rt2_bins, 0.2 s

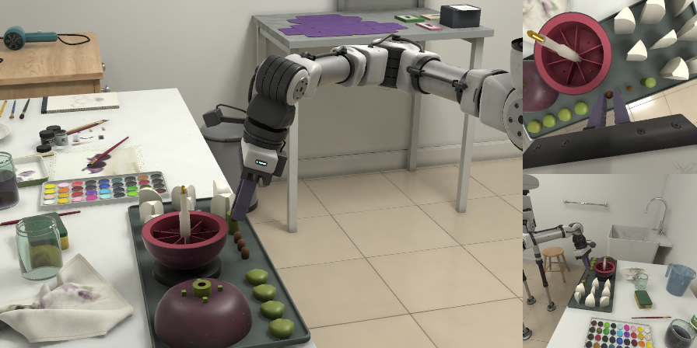R 710 -30 85, 31 1 -95, 4 -100 0, 13. Camera 694 1032 568, -2 -93 -37, -100 2 -1

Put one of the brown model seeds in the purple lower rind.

0 134 112 134 128 128 50 230
